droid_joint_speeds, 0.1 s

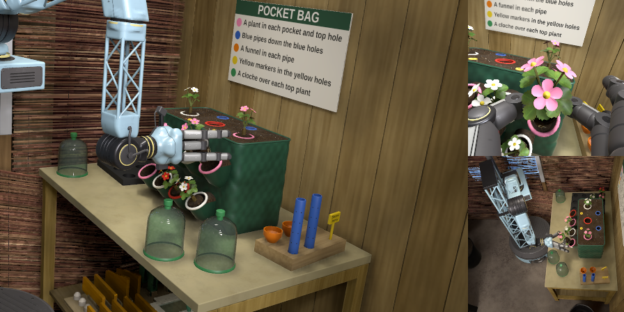R joints 88 61 -2 117 -77 -91 85, 333 -567 289, 98 -20 -1, -20 -97 12, 7, tips 0 -17 158, 30 95 176, 0 13 160, -30 105 172. Torso joints 610. Camera -952 -1412 682, 84 47 -27, 52 -85 11

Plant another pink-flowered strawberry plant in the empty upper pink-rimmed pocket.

[0.00, 0.00, 0.00, 0.00, 0.00, 0.00, 0.00, 1.00, 0.000, 0.000, 0.000, 0.000, 0.000, 0.000, 0.000, 0.000, 0.000, 0.000, 0.000, 0.000, 0.000]
